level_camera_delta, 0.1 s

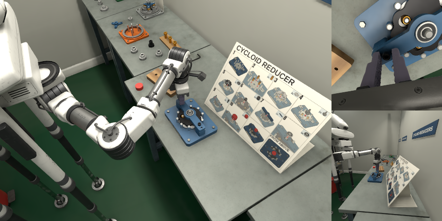R 0 765 679, 0 100 0, 15 0 -99, 19. Base. Camera 846, -7 77 63, 100 9 0

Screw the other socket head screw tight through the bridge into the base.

R500500500500456500484 B500500500
